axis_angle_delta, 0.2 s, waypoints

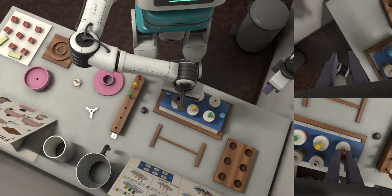R 423 -28 134, 0 0 -100, -35 -94 0, 13. L 409 310 162, 0 0 -100, 64 -77 0, 28. Base. Camera 728 -158 1185, -29 1 -96, 7 100 -1

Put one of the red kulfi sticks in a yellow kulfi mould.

right position: 0.1 0.0 -1.7; rotation: 0.95 -0.32 0.07 0.2; gripper: 0.0
left position: 0.0 0.0 0.0; rotation: 0.01 -0.89 -0.45 0.1
base: 0.0 0.0 0.0
